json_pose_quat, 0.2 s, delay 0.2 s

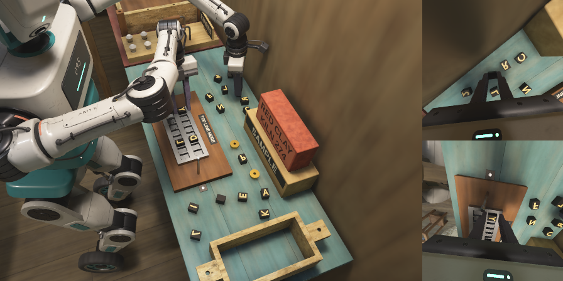R 387 95 50, 9 -26 -96, 95 32 0, 35. L 590 201 28, 12 -2 -99, -20 -98 0, 25. Base. Camera 437 -598 845, 4 57 -82, 100 -4 3
{"right": {"position": [0.387, 0.095, 0.050], "rotation": [0.112, 0.579, 0.803, -0.081], "gripper": 0.035}, "left": {"position": [0.590, 0.201, 0.028], "rotation": [0.004, 0.993, -0.100, 0.061], "gripper": 0.025}, "base": [0.000, 0.000, 0.000]}

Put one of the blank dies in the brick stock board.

{"right": {"position": [0.387, 0.095, 0.055], "rotation": [0.112, 0.579, 0.804, -0.080], "gripper": 0.033}, "left": {"gripper": 0.000}}
